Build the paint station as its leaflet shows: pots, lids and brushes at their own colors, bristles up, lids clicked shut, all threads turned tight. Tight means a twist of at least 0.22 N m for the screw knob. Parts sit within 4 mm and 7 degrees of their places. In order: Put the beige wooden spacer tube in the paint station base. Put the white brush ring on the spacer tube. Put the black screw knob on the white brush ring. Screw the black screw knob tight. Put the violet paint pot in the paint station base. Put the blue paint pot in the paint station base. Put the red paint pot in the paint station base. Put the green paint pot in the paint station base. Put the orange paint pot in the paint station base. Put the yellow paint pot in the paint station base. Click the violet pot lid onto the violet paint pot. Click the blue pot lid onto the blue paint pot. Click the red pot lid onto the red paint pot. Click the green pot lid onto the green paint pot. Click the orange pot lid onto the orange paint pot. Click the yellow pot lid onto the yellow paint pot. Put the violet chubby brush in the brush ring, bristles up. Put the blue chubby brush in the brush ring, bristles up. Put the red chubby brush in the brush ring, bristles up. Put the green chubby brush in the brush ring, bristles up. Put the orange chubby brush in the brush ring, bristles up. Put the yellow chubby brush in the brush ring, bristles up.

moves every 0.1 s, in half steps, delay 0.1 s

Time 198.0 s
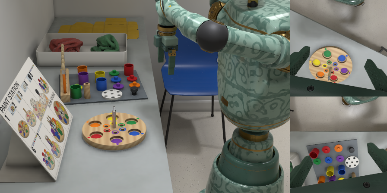C526 R522632692501600500526500404110e577565739 L519649602500600500528500404110e548596536

hold
R484504502500502500500e481510508 L506498482
R456512509500506500500e454522513 L514498453
R429520513500508500500e437522507 L520498426
R408526516500510500500 L525498409
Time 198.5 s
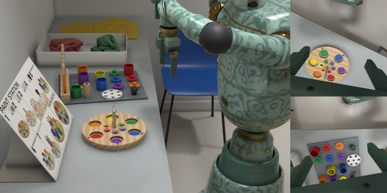C526 R516633693501600500524500403110e572567740 L521649596500600500528500404110e550596532

R400528518498512501500 L530496400
R398528519500512503500 L532496398
R406526520500510503500 L530498400
R420524517500508503500 L530498400
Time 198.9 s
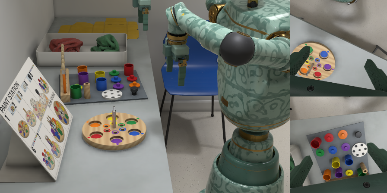C526 R496640697501600500516500401110e557569737 L527648576499600500527500404110e562597515

R447516511500506503500 L530498400e573524435
R475506504 L532498398
L532498398
L532496398
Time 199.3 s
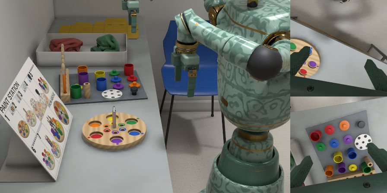C526 R486642699501600500513499401110e548571734 L533648555500600500527500404110e578602501

L529496398
L528498399
L529498398
L530498400
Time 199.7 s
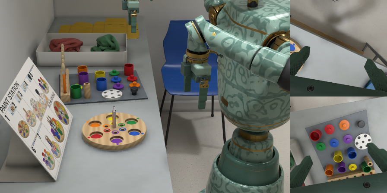C526 R486642699500600500513500401110e548571734 L539648534500600500527500404110e595606493

L528496407
L524496417
L518498442
L509500473
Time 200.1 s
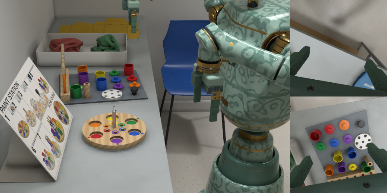C526 R486642699500600500513500401110e549571734 L545647516500600500528500404110e609610490

hold
hold
hold
L500500500
Re496498501 Le503498500
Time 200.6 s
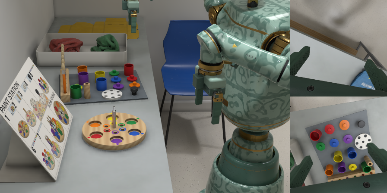C526 R486642699500600500513500401110e548571734 L545647514500600500528500404110e611611490

R500500500e494492502 L500500500e503492500
Re493486501 Le506486501
Re493482501 Le507482502
Re493480501 Le508478501
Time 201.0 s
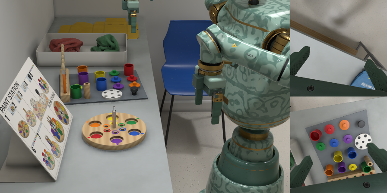C526 R486642699500600500513500401110e548570734 L545647514500600500528500404110e611609490

Re490478500 Le510474503
R500502500e490476500 L500502500e510472503
Re490474500 Le508470504
Re490474500 Le507470502
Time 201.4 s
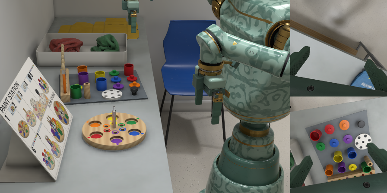C526 R486643699500600500513500401110e546565734 L545648514500600500528500404110e612604490

Re490474500 L501498502e507468502
R500498500e489474499 Le507468502
Re490476497 Le507470502
Re492478499 L500498500e505474503
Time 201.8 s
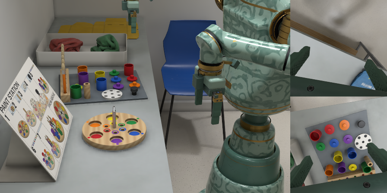C526 R486643699500600500513500401110e544559734 L545648514501600500527499404110e613597491

R503498500e494482499 Le504478502
Re494484499 Le504480502
R501498502
Re497492500 L500496500500500503500e503490500
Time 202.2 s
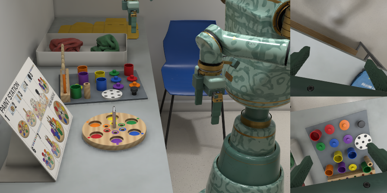C526 R487643699500600500513500401110e542555734 L545648514501600500527499404110e614593491

hold
hold
hold
hold
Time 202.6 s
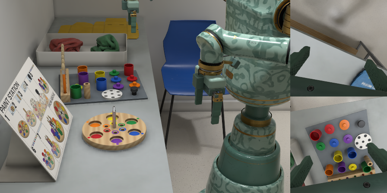C526 R486643699500600500513500401110e542554733 L545647514500600500527500404110e614591492

hold
B503498505
B508495513
B514491523
B519488531
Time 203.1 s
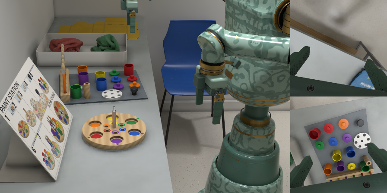C526 R484642698500600500515500401110e538554733 L546647513499600500529500404110e615591492

B523486538
B526485542
R502498499 B527484545
B527483546
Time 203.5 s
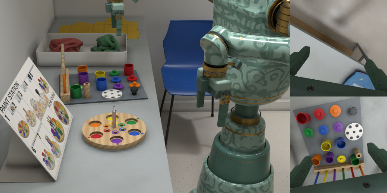C526 R467642686500600500525500403110e518554727 L548647509500600499539500408110e619591495

B526484544
B524486539
B520488532
B515491524
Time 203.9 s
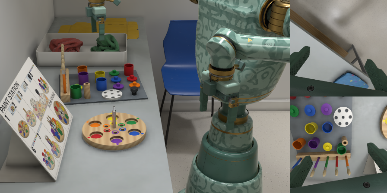C526 R449642670500600500537500407110e495554716 L551647504500600499550500413110e624591499

B509494514
hold
hold
hold
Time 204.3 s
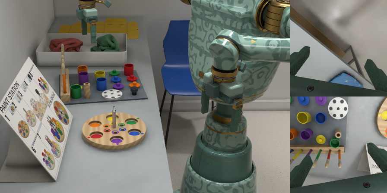C526 R443642663500600500541500409110e486554712 L552647502500600499554500416110e625591501

hold
hold
hold
hold
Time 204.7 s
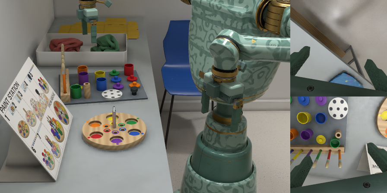C526 R443642663500600500541500409110e486554712 L553647502500600499554500416110e625591501

hold
hold
R493478498500500500467
R489468496500500500460
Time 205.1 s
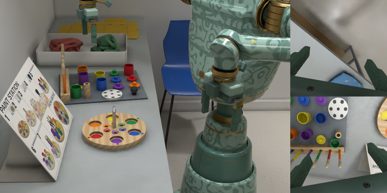C526 R443642663500600500541500409110e486554712 L553647502500600499554500416110e625591501

R488512494500500500460
R489576496500500500474
R490610497
R493616501
